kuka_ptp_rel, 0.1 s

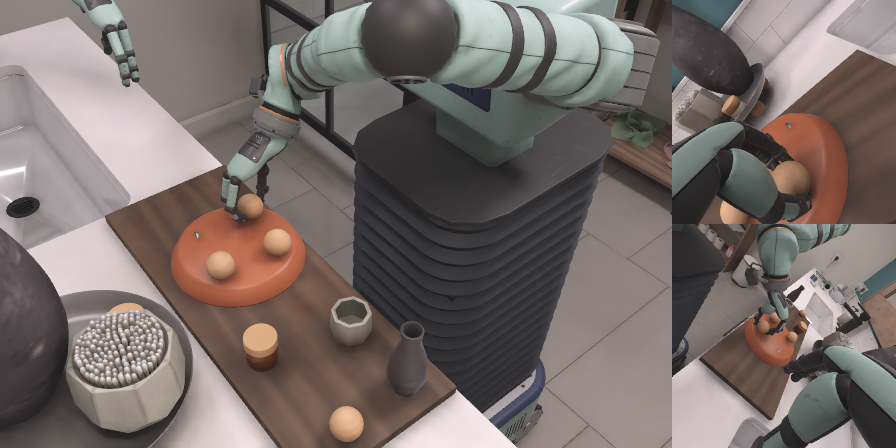R joints 103 88 -90 93 -64 85 88, 481 -299 197, 0 0 -100, 7 100 0, 81, tips 13 -10 103, 18 89 104, 3 90 105. L joints 122 21 -104 110 99 -91 159, 424 -49 61, 0 0 -100, -97 -23 0, 30, tips 13 -18 104, 18 -61 105, 3 -61 105. Torso joints 227. Base. Camera 771 604 696, -45 -58 -68, -79 61 0

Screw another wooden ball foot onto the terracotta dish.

R: PTP_REL {A1 -0.02, A2 0.04, A3 0.00, A4 0.01, A5 0.01, A6 0.01, A7 -0.05}
L: PTP_REL {A1 -3.49, A2 4.10, A3 1.93, A4 2.37, A5 -7.29, A6 5.42, A7 -12.16}
L: GRIP(14.9)
L: SET_thumb({thumb_x 0.0, thumb_y -2.0, thumb_z -1.2})
L: SET_index({index_x 0.2, index_y 3.0, index_z -1.1})
L: SET_middle({middle_x 0.6, middle_y 2.2, middle_z -0.2})
